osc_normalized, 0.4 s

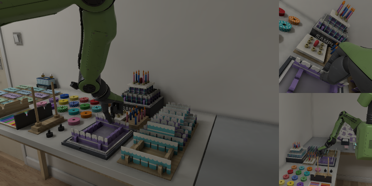R 438 -358 46, 8 3 -100, 98 -18 7, 0, tips 15 38 124, 17 51 125, 6 44 66, -10 41 59. Base. Camera -161 -729 367, 88 37 -29, 39 -92 0

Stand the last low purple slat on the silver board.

[0.005, 0.016, -0.024, 0.001, 0.042, -0.001, 1.00, 0.000, 0.000, 0.000, 0.000, 0.000, 0.000, 0.000, 0.000, 0.000, 0.000, 0.000, 0.000, 0.000, 0.000, 0.000]
